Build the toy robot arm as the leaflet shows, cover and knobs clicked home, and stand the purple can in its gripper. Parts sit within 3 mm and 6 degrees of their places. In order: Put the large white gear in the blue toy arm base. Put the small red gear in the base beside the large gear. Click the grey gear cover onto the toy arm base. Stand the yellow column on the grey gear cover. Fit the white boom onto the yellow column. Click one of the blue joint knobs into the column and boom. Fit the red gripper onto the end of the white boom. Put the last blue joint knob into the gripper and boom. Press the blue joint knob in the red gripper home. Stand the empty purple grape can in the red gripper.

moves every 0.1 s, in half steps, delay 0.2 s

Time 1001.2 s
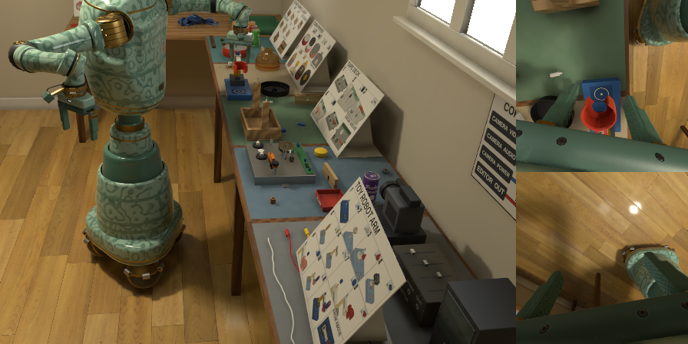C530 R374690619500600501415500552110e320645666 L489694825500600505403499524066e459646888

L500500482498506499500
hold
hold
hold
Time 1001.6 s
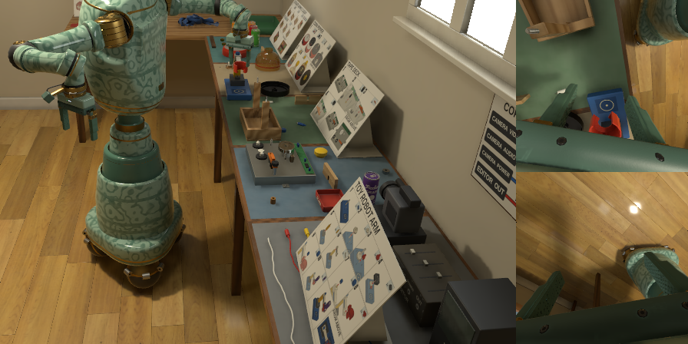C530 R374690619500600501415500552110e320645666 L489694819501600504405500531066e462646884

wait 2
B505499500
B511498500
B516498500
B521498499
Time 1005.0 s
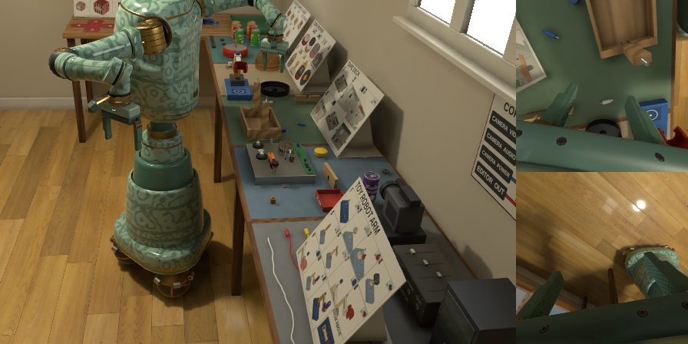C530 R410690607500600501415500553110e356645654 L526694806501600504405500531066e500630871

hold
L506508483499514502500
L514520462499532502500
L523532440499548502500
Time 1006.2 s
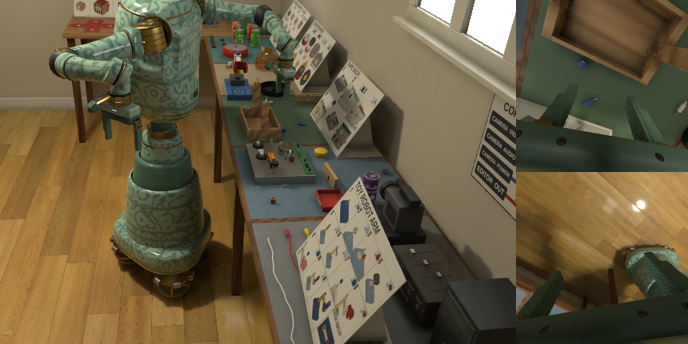C530 R410690607500600501415500553110e356645654 L537715775499600501473499596066e513651840

L510588474499506497500
L504570487
L503550495
L500526500
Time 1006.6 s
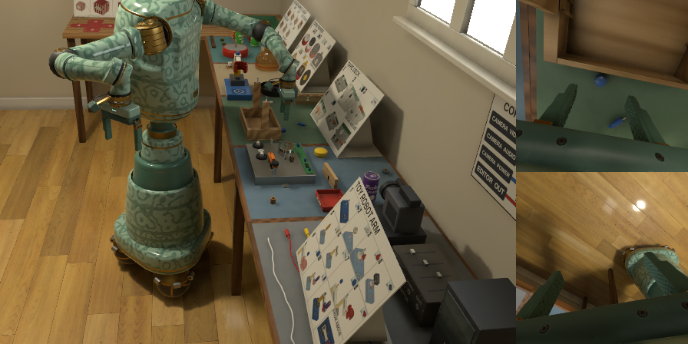C530 R410690607500600501415500553110e356645654 L540734767499600501485499599066e511662831

L500508500
hold
hold
hold
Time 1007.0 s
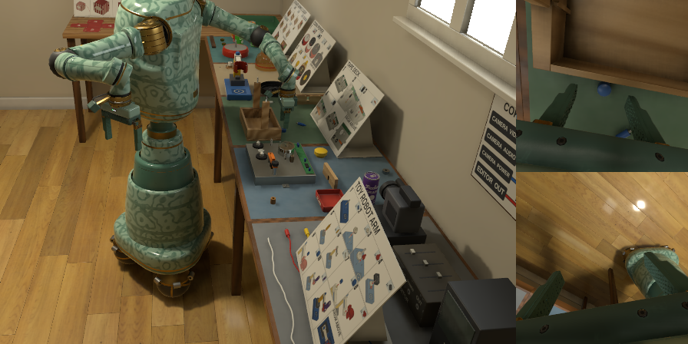C530 R410690607500600501415500553110e356645654 L540739767500600500485500599066e511664830

hold
L501498503
hold
hold
L500500500
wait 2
L499516502500500500480e499502497
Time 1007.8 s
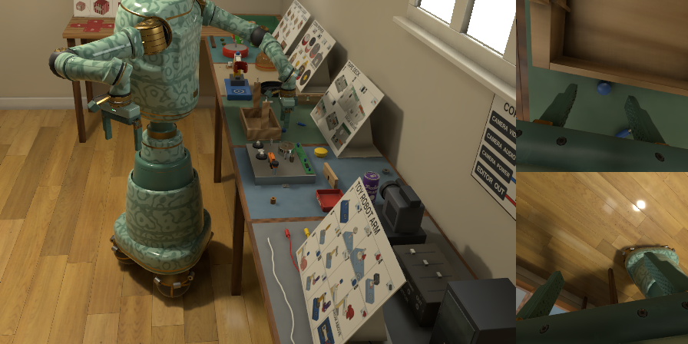C530 R410690607500600501415500553110e356645654 L541739767500600500485500599066e511664830

L497532505
L498536504
L499528502
L499518502
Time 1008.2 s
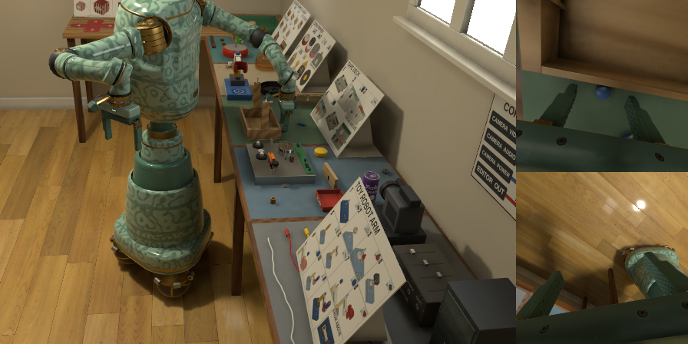C530 R410690607500600501415500553110e356645654 L541744767500600500485500599066e510666829

L498512499
hold
hold
hold
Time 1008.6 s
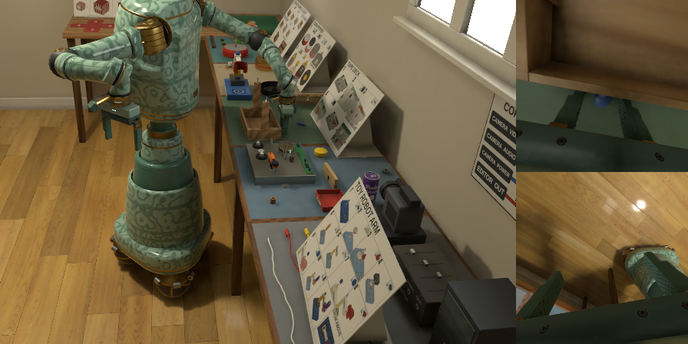C530 R410690607500600501415500553110e356645654 L540747767500600500485500599046e509668828

L501500503500500500466
hold
L500500500
hold
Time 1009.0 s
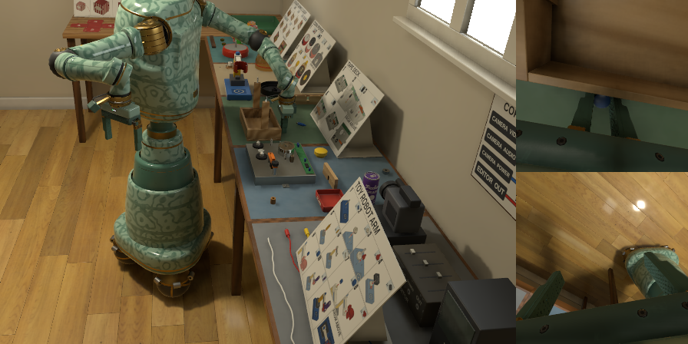C530 R410690607500600501415500553110e356645654 L541747767500600500485500599021e509668828

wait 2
L500472500
L500442500
L502410505
L502392514500498500500
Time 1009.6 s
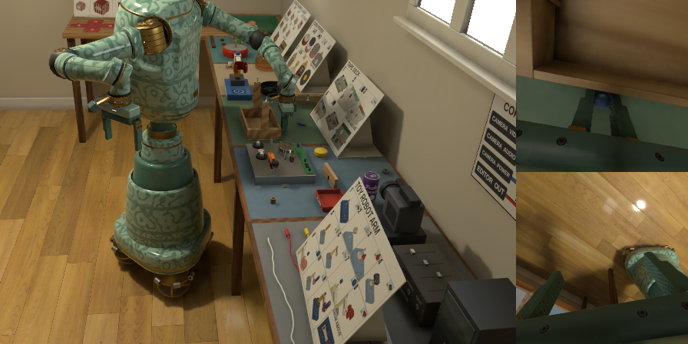C530 R410690607500600501415500553110e356645654 L541741767500600500485500599021e510665830

L504380529502496501500
L505382540501488503500
L505400545502458501500e505426545
L506418547503424499500e501426540
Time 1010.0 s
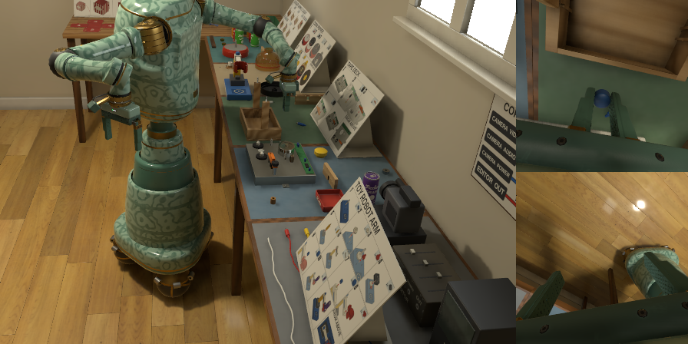C530 R410690607500600501415500553110e356645654 L541718773501600500481500598021e513652839

L506428552503408499500
L506430556503404499500
L507432563503402499500
L509436569503402499500
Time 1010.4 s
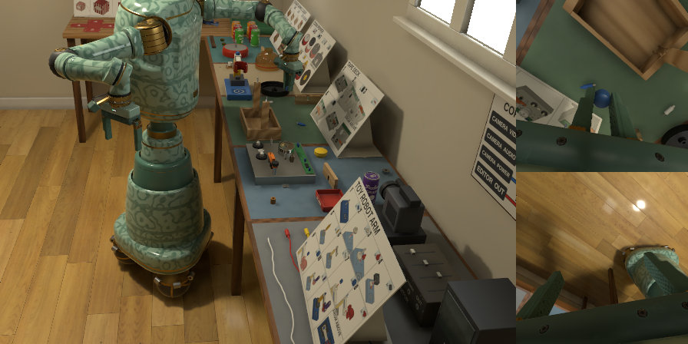C530 R410690607500600501415500553110e356645654 L543701783501600502428500569021e512637848

L509440569502408501500
L508444566502416501500
L506456552503434499500
L504470538503452499500
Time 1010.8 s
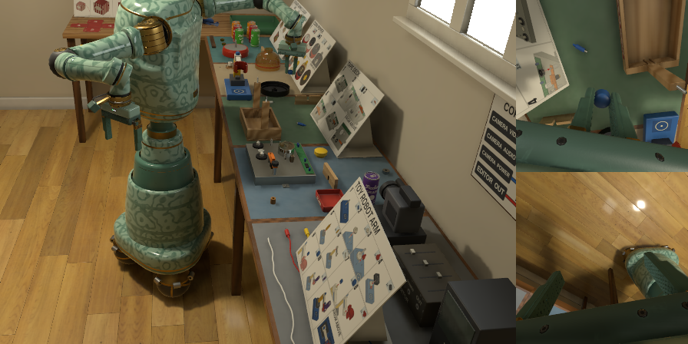C530 R410690607500600501415500553110e356645654 L545689797500600503400500509021e508626858

L502484519502474501500
L501494507
hold
hold
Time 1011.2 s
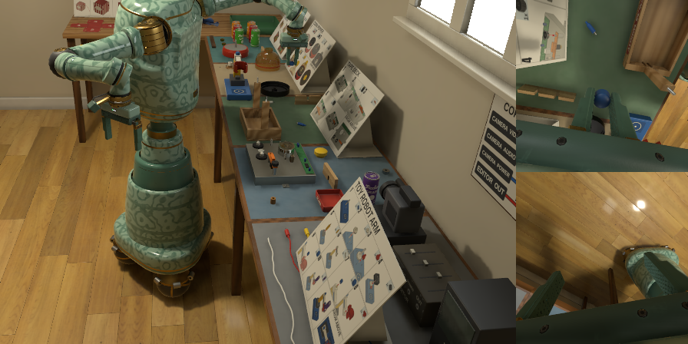C530 R410690607500600501415500553110e356645654 L545685802499600504401500487021e506623860

hold
B496502500
B490507500
B483512500
B475516500
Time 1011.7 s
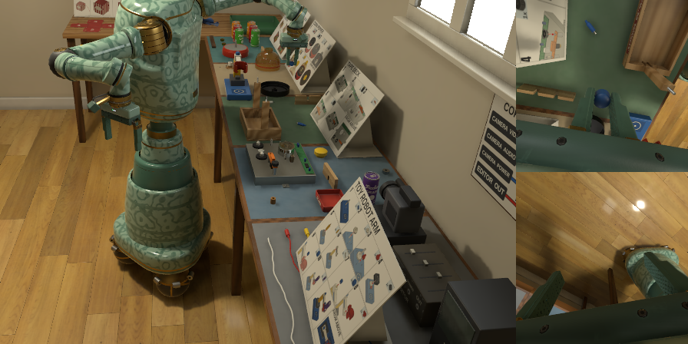C530 R409690608500600501415499553110e355645655 L544685803499600505401499487021e504623862

B468521501
B463524501
B459527501
B456530501
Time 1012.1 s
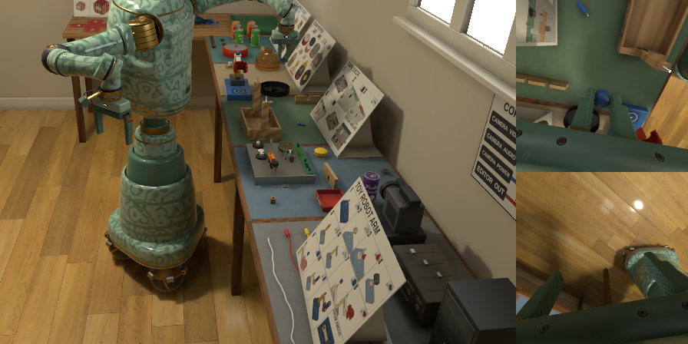C530 R398690619500600501415500553110e344645666 L533685815499600504401500487021e493623873

B453531501
B451532501
B451532501
B453531500
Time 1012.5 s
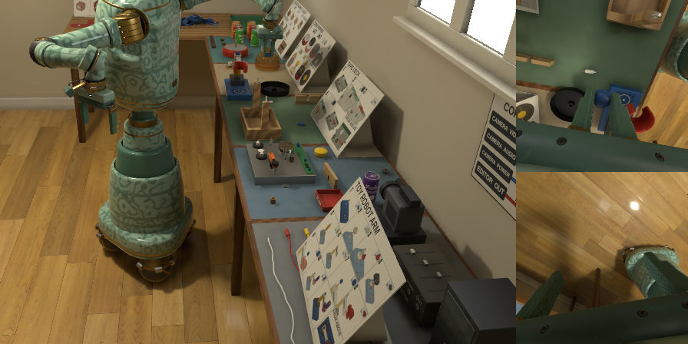C530 R381690636500600501415500552110e327645683 L516685832499600504401500487021e476623890

B456529500
B459527501
B463524501
B470520500
